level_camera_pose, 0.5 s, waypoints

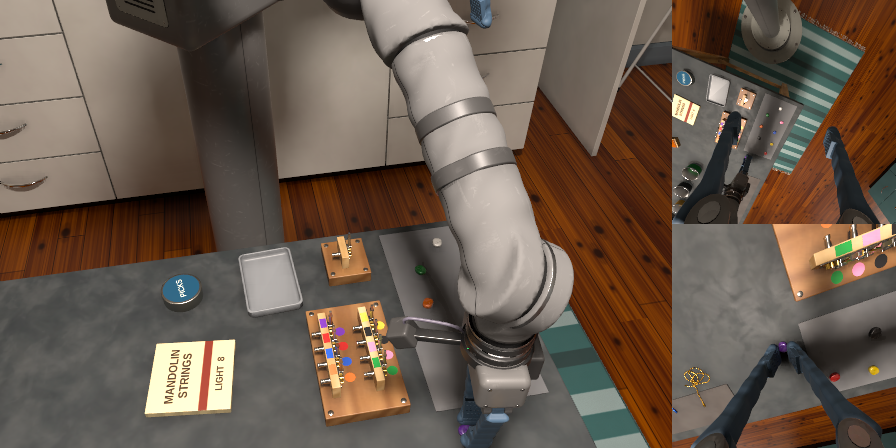R 148 679 382, 0 100 0, -1 0 100, 11. L 113 380 749, 0 100 0, 91 0 41, 124. Camera 694, -1 69 73, 100 1 0
R537670346500600500499500600011 L528595437500600500591500541124

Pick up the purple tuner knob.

R537667346500600500499500600010 L528595437499600499590501543124
